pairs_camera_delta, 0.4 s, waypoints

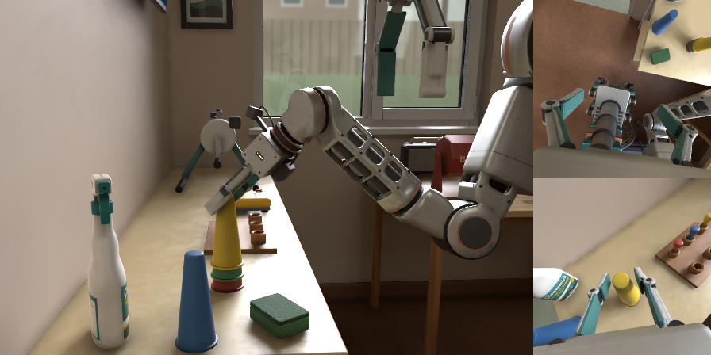R -87 48 938, -65 63 43, 44 -15 89, 52. L 167 -97 567, 0 98 18, -7 -18 98, 144. Camera 399, 0 -98 -18

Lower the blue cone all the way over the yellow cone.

R: position x=+38 y=-34 z=-32 rotation rx=+0.1 ry=-4.7 rz=-0.9 | L: position x=+0 y=+0 z=+0
